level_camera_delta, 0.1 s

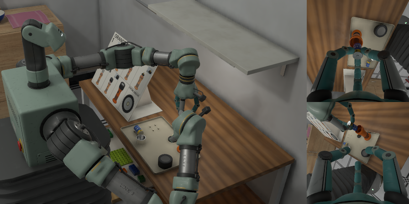R 135 836 1095, 1 64 77, 22 75 -63, 44, tips 0 -30 147, 26 15 147, -26 15 147. L 156 887 1266, 2 100 -4, -37 -2 -93, 20, tips 0 17 146, 15 -9 146, -17 -10 146. Base. Camera 1079, 2 55 83, 100 -3 0

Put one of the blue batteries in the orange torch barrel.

R517506448486517485499t500500500i500500500m500500500 L509507498504500503485t500484492i481511488m520513488 B500500500
